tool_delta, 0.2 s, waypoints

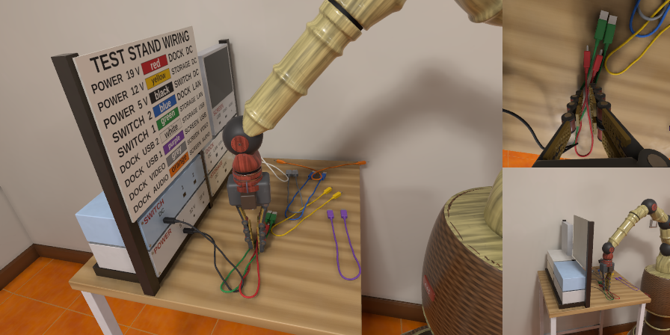R -43 526 587, 0 100 0, 100 0 -5, 12. Base. Camera 549, -5 48 88, 99 10 0

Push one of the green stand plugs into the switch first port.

R500500499500500499488 B501500500
